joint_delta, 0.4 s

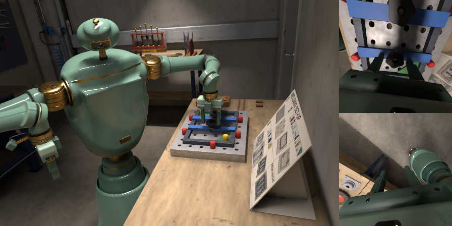R joints 88 84 -66 131 -126 122 96, 365 -359 172, 1 0 -100, -100 1 -1, 50. L joints 85 74 -77 125 121 -111 -155, 406 332 102, -1 0 -100, 88 48 0, 61. Torso joints 257. Base. Camera 1194 -438 674, -75 51 -42, 60 79 -10

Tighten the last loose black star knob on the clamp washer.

L541503507500555454558497
